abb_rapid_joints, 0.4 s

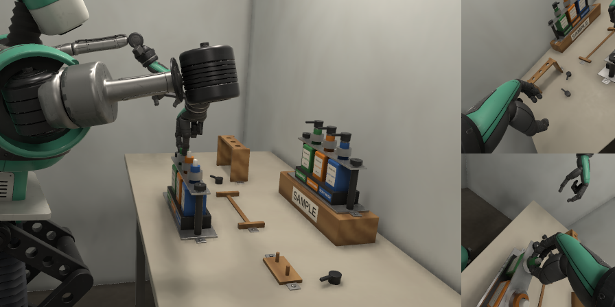R joints 113 30 -106 105 107 -41 -9, 448 63 962, 0 2 -100, 21 98 2, 13, tips 17 32 124, 24 60 125, 5 60 125, -10 43 56, -22 42 50. L joints 120 83 -100 101 100 -64 -8, 516 377 1036, -1 0 -100, -91 42 1, 45, tips 15 -17 124, 24 -77 125, 6 -77 125, -10 -40 66, -22 -40 59. Torso joints 231. Base. Camera -45 -1045 1293, 48 83 -27, 87 -49 6
T_ROB_R: MoveAbsJ [113.4,30.1,-105.8,104.5,106.9,-41.5,-9.2], vmax, fine, tool0;
T_ROB_R: g_MoveTo 13.4;
T_ROB_R: Set_thumb [17.3,31.8,123.8];
T_ROB_R: Set_index [24.0,60.2,125.1];
T_ROB_R: Set_middle [5.5,60.1,125.2];
T_ROB_R: Set_ring [-10.1,43.4,55.8];
T_ROB_R: Set_little [-21.7,42.2,50.5];
T_ROB_L: MoveAbsJ [120.1,82.7,-100.5,100.6,99.6,-64.4,-7.6], vmax, fine, tool0;
T_ROB_L: g_MoveTo 45.2;
T_ROB_L: Set_thumb [15.4,-16.9,124.2];
T_ROB_L: Set_index [24.1,-77.1,125.3];
T_ROB_L: Set_middle [6.3,-77.0,125.3];
T_ROB_L: Set_ring [-9.7,-40.1,65.9];
T_ROB_L: Set_little [-21.8,-39.6,59.4];
Set_torso [231.1];
Set_base [0.0,0.0,0.0];

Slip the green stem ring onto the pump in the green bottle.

T_ROB_R: MoveAbsJ [101.7,25.3,-93.9,89.9,122.2,-61.4,-50.4], vmax, fine, tool0;
T_ROB_R: g_MoveTo 0.4;
T_ROB_R: Set_thumb [14.2,49.3,117.7];
T_ROB_R: Set_index [21.5,49.1,121.1];
T_ROB_R: Set_middle [5.5,50.7,120.7];
T_ROB_R: Set_ring [-10.3,43.5,55.6];
T_ROB_R: Set_little [-21.3,42.3,50.4];
T_ROB_L: MoveAbsJ [120.2,82.7,-100.6,100.7,99.5,-64.4,-7.5], vmax, fine, tool0;
T_ROB_L: g_MoveTo 45.3;
T_ROB_L: Set_thumb [15.5,-16.7,124.2];
T_ROB_L: Set_index [24.0,-77.2,125.3];
T_ROB_L: Set_middle [6.2,-76.7,125.3];
T_ROB_L: Set_ring [-9.7,-40.2,65.7];
T_ROB_L: Set_little [-21.4,-39.3,59.0];
Set_base [0.0,-0.1,0.0];
